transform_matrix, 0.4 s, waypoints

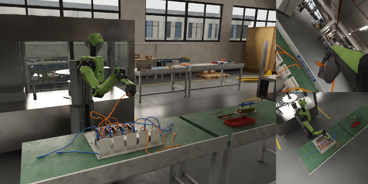R 672 -446 1223, 18 -35 -92, 90 -31 29, 0, tips 18 36 106, 19 56 108, 7 45 62, -10 43 55. Base. Camera 1330 -1778 1629, -40 88 -24, 91 41 1
matrix: 0.392 0.903 0.177 0.672 0.881 -0.313 -0.355 -0.446 -0.265 0.295 -0.918 1.223; gripper: 0.000; thumb: 0.018 0.036 0.106; index: 0.019 0.056 0.108; middle: 0.007 0.045 0.062; ring: -0.010 0.043 0.055
base: 0.000 0.000 0.000

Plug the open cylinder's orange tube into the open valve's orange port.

matrix: 0.197 0.933 0.303 0.662 0.916 -0.065 -0.396 -0.360 -0.349 0.355 -0.867 1.191; thumb: 0.019 0.048 0.100; index: 0.022 0.042 0.099
